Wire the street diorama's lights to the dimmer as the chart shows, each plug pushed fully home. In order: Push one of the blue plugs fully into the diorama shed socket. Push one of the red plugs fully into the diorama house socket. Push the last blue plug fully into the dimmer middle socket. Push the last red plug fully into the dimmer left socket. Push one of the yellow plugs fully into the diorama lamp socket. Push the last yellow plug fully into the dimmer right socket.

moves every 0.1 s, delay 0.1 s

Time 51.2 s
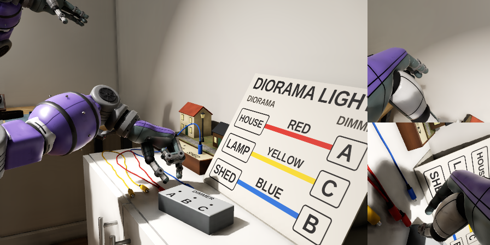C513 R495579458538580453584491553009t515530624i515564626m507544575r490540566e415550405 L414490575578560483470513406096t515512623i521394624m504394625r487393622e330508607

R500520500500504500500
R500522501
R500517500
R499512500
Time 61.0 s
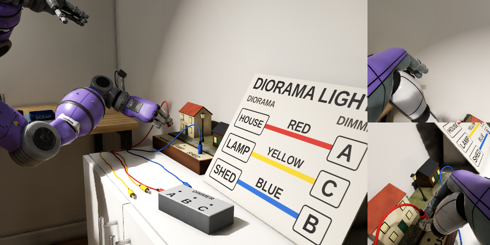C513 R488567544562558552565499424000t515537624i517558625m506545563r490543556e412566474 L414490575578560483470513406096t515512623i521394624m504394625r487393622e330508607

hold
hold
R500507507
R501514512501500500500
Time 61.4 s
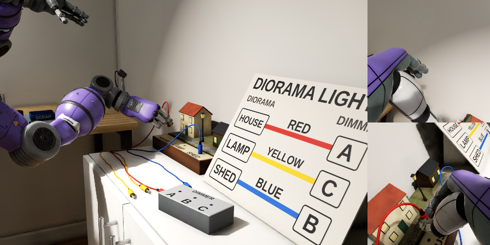C513 R488568544562558552565499424000t515537624i516559625m506545563r490543556e412566474 L414490575578560483470513406096t515512623i521394624m504394625r487393622e330508607

R501516511
R502513505
R501510501
R501508500
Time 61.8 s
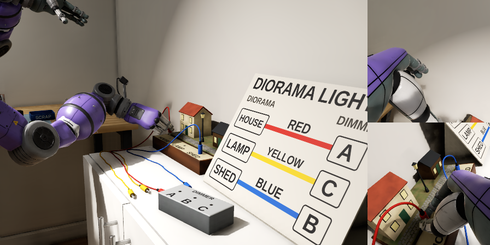C513 R489574548562558553565499424000t515537624i516559625m506545563r490543556e411566477 L414490575578560483470513406096t515512623i521394624m504394625r487393622e330508607

R500507500
R500506500
R500505500
R500505500
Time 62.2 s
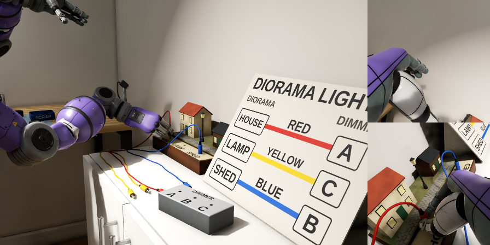C513 R489576548562558553565499424000t516537624i516559625m506545563r490543556e410567477 L413490575578560483470513406096t515512623i521394624m504394625r487393622e330508607

R500504500t501510497i502489496
Rt500512496i502487495
R500503500t501514495i503485494
Rt501517494i503483494
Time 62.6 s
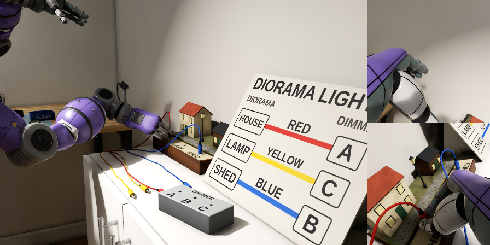C513 R489577548562558553565499424000t516537624i516558625m506545563r490543556e410567477 L413490575578560483470513406096t515512623i521394624m504394625r487393622e330508607

Rt502521491i504479491
R500503500t502525489i504475488
R500504500t502525489
R500505500
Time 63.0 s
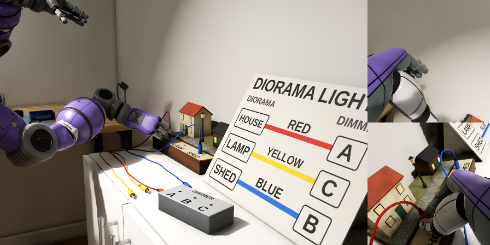C513 R489577548562557553565499424000t516538624i516558625m506545563r490543556e410568476 L413490575578560483470513406096t515512623i521394624m504394625r487393622e330508607

R501507500
R501508500
R500509500
R500509500
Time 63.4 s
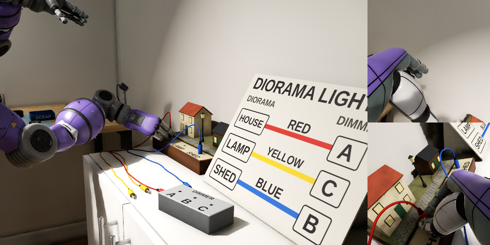C513 R489578548563557553565499424000t517538624i517558625m506545563r490543556e409568476 L413490575578560483470513406096t515512623i521394624m504394625r487393622e330508607

R501509500
hold
R500507500
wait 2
R501503500
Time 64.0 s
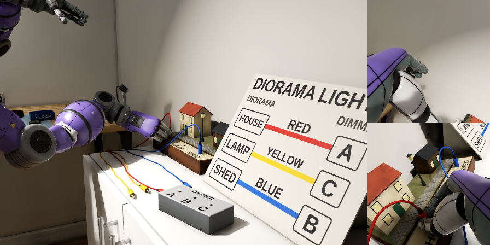C513 R489579548563557553565499424000t517538624i517558625m506545563r490543556e409568476 L413490575578560483470513406096t515512623i521394624m504394625r487393622e330508607

R501500500t500519493i503481492
Rt500507498i501493498
Rt500499500i499500500
Ri499501500
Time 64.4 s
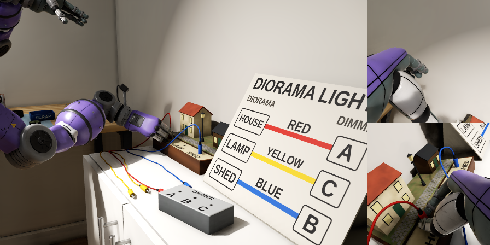C513 R489579548562558553565499424000t517537624i519558625m506545563r490543556e409568476 L413490575578560483470513406096t515512623i521394624m504394625r487393622e330508607

Rt500499500i499502500
Rt500498500i499502500
R500500501t500496499i499504499
hold
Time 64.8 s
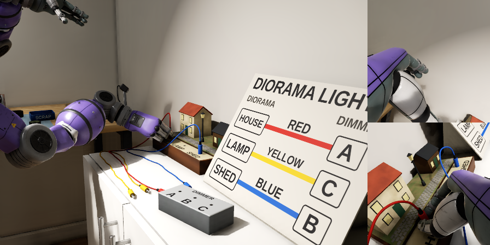C513 R489579548562558553565499424003t517534625i517560625m506545563r490543556e409568476 L414490575578560483470513406096t515512623i521394624m504394625r487393622e330508607

Rt500496500i500502500m500500502r500499502
Rt499498501i499501501m500498507r500499505
R499499499t498498501m500497505r500499505
R495495493m500500503r500499506
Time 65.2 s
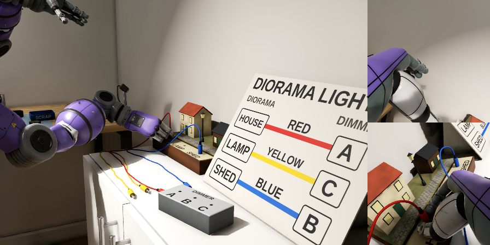C513 R489579548562558553565499424009t517530624i516564625m506545565r490542558e409568477 L414490575578560483470513406096t515512623i521394624m504394625r487393622e330508607

R492491486499499501500m500499504r500499505e502505485
R491487480493496502500m500499504r500499504e506504479
R493486475487493503500m500499504e509501476
R495487473484492503500e511499475
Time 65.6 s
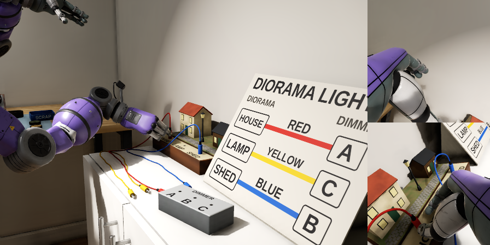C513 R486575543560561552567497426009t515529625i515564626m507542571r490541565e410570471 L413490575578560483470513406096t515512623i521394624m504394625r487393622e330508607

R498488471483491504500m500501502r500500501e512496474
R500490470483491504500e513494474
R502491470483491504500
R503493470483491504500
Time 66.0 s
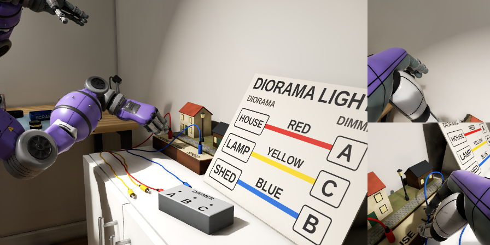C513 R485571530551575542576484437009t515529625i515564626m507543573r490540566e415568460 L414490575578560483470513406096t515512623i521394624m504394625r487393622e330508607

R505493469483491504500
R505495470483491504500
R506495470483491504500
R507496469483491504500e511485474
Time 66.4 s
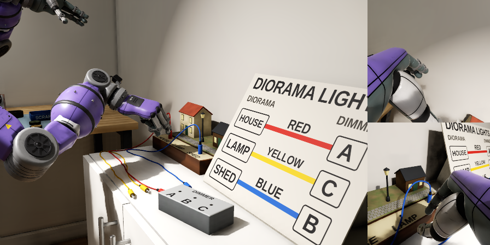C513 R486569516542586528585474454009t515529625i515564626m507543574r490540566e420565449 L414490575578560483470513406096t515512623i521394624m504394625r487393622e330508607

R507497469483491504500
R507499471483491504500
R508499471483491504500
R509500472483491504500
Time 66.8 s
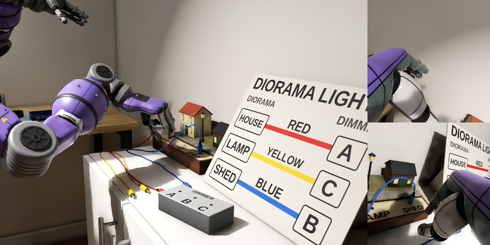C513 R489568503535593510591469473009t515529625i515564626m507543574r490540566e424559439 L414490575578560483470513406096t515512623i521394624m504394625r487393622e330508607

R509501472483491504500
R509502473483491504500
R510503474483491504500
R510505476483491504500
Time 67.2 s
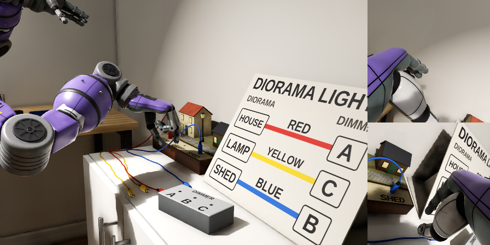C513 R492568490529595490595470493009t515529625i515564626m507543574r490540566e426554430 L414490575578560483470513406096t515512623i521394624m504394625r487393622e330508607

R510506477483491504500e503486486
R510507479483491504500
R509509481483491504500
R509512485483491504500
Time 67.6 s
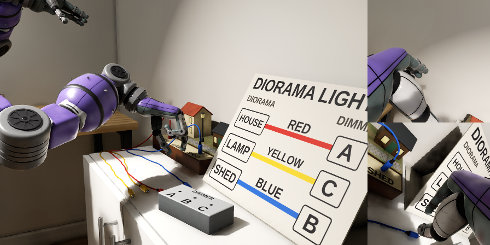C513 R497570480527592470596476513009t515529625i515564626m507543574r490540566e427548425 L414490575578560483470513406096t515512623i521394624m504394625r487393622e330508607

R510513487483491504500
R510516491484491504500
R509519495486492503500
R506513499491495502500
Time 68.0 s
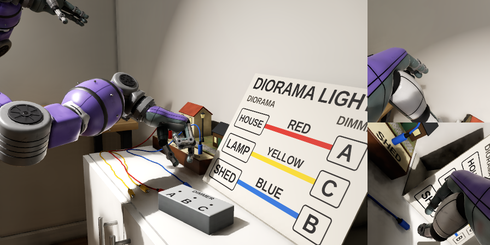C513 R501576473527583452594487530009t515529625i515564626m507543574r490540566e428547424 L414490575578560483470513406096t515512623i521394624m504394625r487393622e330508607

hold
R500500500
hold
R500502500
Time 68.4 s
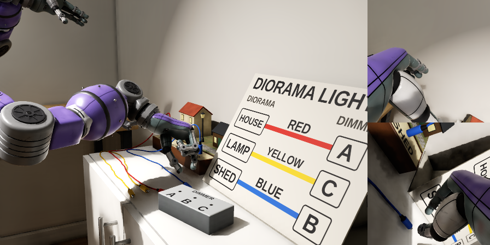C513 R503579473528580446593491535009t515529625i515564626m507543574r490540566e428547425 L414490575578560483470513406096t515512623i521394624m504394625r487393622e330508607

R501511497500499500500
R501521494500498500500
R501522495
R500517498
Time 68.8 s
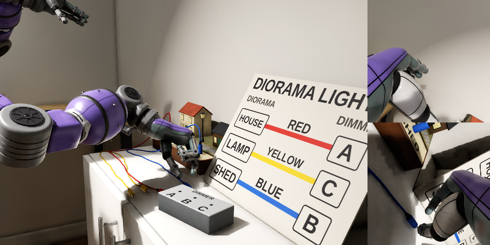C513 R503584472528580447593492537009t515529625i515564626m507543574r490540566e427548424 L414490575578560483470513406096t515512623i521394624m504394625r487393622e330508607

R500512500
R500508501
R500505500
hold
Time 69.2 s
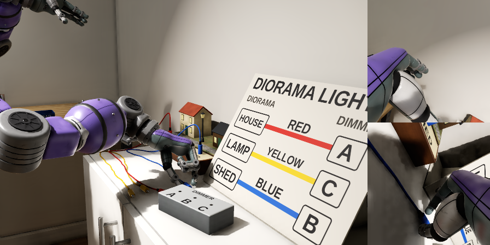C513 R503589471529580447592491537009t514529625i515564626m507543574r490540566e426550424 L413490575578560483470513406096t515512623i521394624m504394625r487393622e330508607

R500504499t503500500
Rt502506500i500494500
hold
Ri501494500
R501503499t503506500i501493500
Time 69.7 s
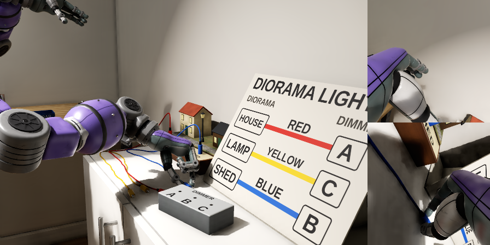C513 R503589471529580447592491537003t511533625i516559626m507543574r490540566e426550425 L413490575578560483470513406096t515512623i521394624m504394625r487393622e330508607

Rt504506500i501494500
Rt503503499i500497499
Rt503507498i501493497m500500499r500500498
Rm500500497r500500497
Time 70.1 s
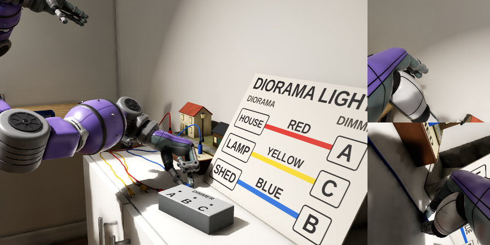C513 R503589471529580447592491537001t512534625i516557627m507543574r490540566e426550425 L413490575578560483470513406096t515512623i521394624m504394625r487393622e330508607

Rt503509498i501491497
Rm500500497r500500497
Rm500500497r500500497
hold
Rm500500497r500501498
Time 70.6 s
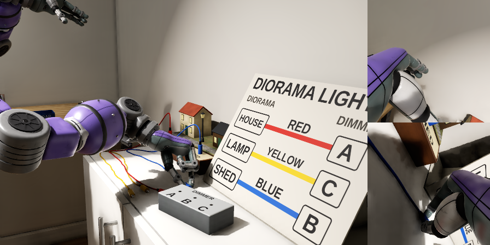C513 R503589471529580447592491537000t512535625i516557626m507543570r490541562e426550424 L413490575578560483470513406096t515512623i521394624m504394625r487393622e330508607

R500500499t504511497i502488496m500500497r500501498
R499495498t504512497m500500497r500501497
R499487494500499500500i502488496m500500497
R498479489500498499500t502509497i501491497m500501498r500501498e500487483
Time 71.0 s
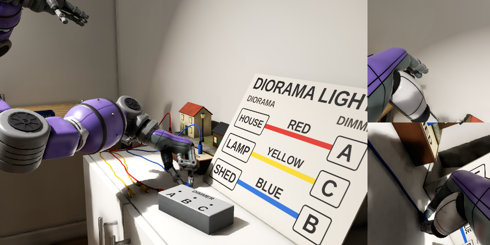C513 R503588471529580447592491537000t513535625i516556626m507543566r490542558e426550424 L414490575578560483470513406096t515512623i521394624m504394625r487393622e330508607

R495475481501496499500t501507498i501494498r500501500
R494476474501495498500m500500501r500500501
R493478467501495498500t501508498m500500502r500499502
R492483464501495499500t501507498
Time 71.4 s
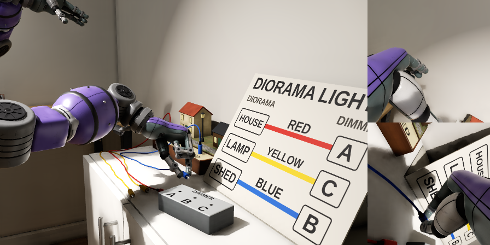C513 R501578462534579450590488543001t513534625i516556626m507544565r490542558e424544413 L414490575578560483470513406096t515512623i521394624m504394625r487393622e330508607

R492488462501495499500t501508498i501493498m500500502
R492492460501495498500t501507498i501494498r500500501
R491496460501495498500
R491501461501495498500
